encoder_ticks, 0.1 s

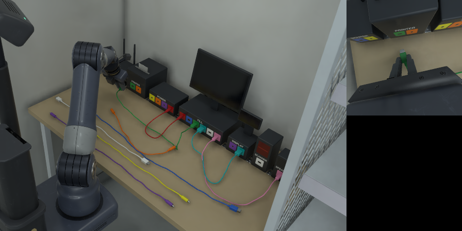R joints -37 43 71 -17 45 39, 570 331 876, 42 6 -91, 14 -99 0, 16. Torso joints 401. Base. Camera -528 -834 1969, 62 48 -61, 66 -75 8
1624,2540,2850,1857,2565,2486,16,401,0,0,2048

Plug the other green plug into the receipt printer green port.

1621,2605,2767,1823,2611,2593,11,401,0,0,2048
